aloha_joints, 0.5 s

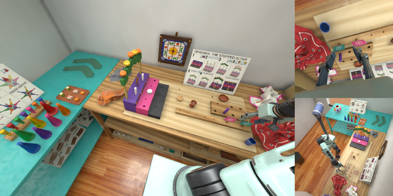R joints 57 39 20 104 -4 27 -39, 472 -326 141, 27 0 -96, 0 100 0, 69. Torso joints 442. Base. Camera -9 158 752, 59 19 -79, 30 -95 0
[0.999, 0.680, 0.350, 1.820, -0.070, 0.465, -0.688, 0.50, 0.442, 0.000, 0.000, 0.000]

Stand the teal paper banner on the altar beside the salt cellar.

[0.987, 0.807, 0.319, 1.735, -0.093, 0.422, -0.707, 0.50, 0.442, 0.000, 0.000, 0.000]
